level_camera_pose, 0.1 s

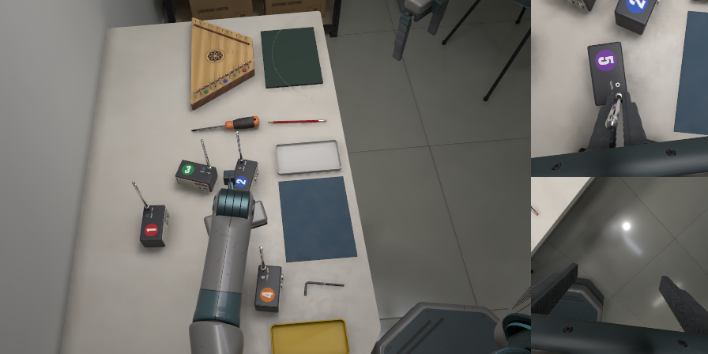R 363 914 945, 0 100 0, 77 0 64, 128. L -111 1055 462, -7 97 22, 95 0 30, 9. Camera 1126, -4 86 51, 100 4 0
R591728486500600500577500564128 L472764365493597522595500530009

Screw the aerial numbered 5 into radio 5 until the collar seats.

R591729486 L472765365494597522595499530000
